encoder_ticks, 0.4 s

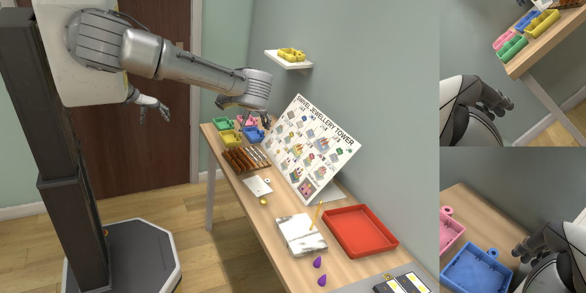R joints 70 16 -100 83 31 -66 106, 648 79 882, -1 -1 -100, 100 0 -1, 104, tips 9 -10 133, 25 112 135, 6 113 135, -11 113 131. L joints -50 11 -12 134 0 -40 0, 246 311 832, 13 5 -99, -99 5 -13, 104, tips 9 10 133, 25 -112 135, 7 -113 135, -11 -113 131. Torso joints 858. Base. Camera 101 -895 1550, 31 75 -58, 94 -33 6
2848,2232,905,2995,2405,1296,3259,104,9,-10,133,25,112,135,6,113,135,-11,113,131,1479,2168,1912,3573,2053,1596,2051,104,9,10,133,25,-112,135,7,-113,135,-11,-113,131,858,0,0,2048

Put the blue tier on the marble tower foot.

2840,2222,897,2965,2393,1314,3260,104,9,-10,133,25,112,135,7,113,135,-11,113,131,1479,2169,1912,3574,2054,1595,2051,104,9,10,133,25,-112,135,7,-113,135,-11,-113,131,858,0,0,2048
